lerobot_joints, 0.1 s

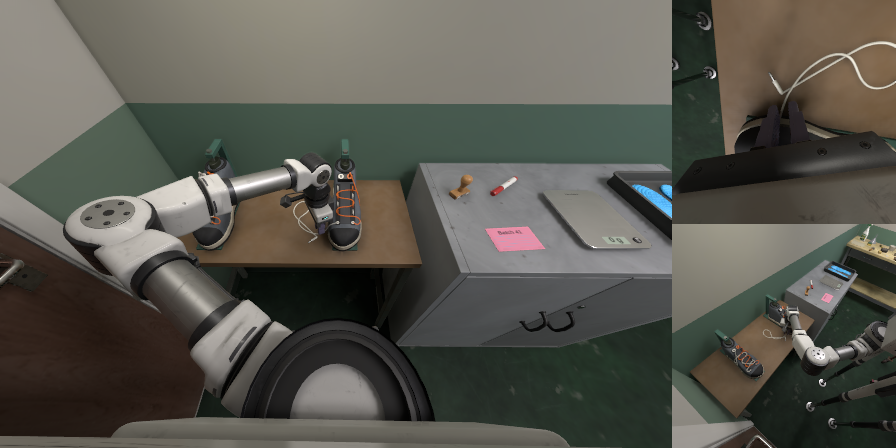R joints -63 99 100 114 86 77 -165, 687 59 46, 1 0 -100, 91 42 1, 15. Torso joints 616. Base. Camera 246 1 602, 63 1 -77, 1 -100 0
{"j1.pos": -63.4, "j2.pos": 99.1, "j3.pos": 100.0, "j4.pos": 114.3, "j5.pos": 86.0, "j6.pos": 77.1, "j7.pos": -164.6, "grip.pos": 13, "t1.pos": 615.9, "forward.pos": 0.0, "left.pos": 0.0, "turn_left.pos": 0.0}

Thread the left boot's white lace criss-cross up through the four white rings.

{"j1.pos": -66.5, "j2.pos": 98.2, "j3.pos": 102.0, "j4.pos": 116.1, "j5.pos": 88.1, "j6.pos": 75.6, "j7.pos": -164.3, "grip.pos": 20, "t1.pos": 615.9, "forward.pos": 0.0, "left.pos": 0.1, "turn_left.pos": 0.0}
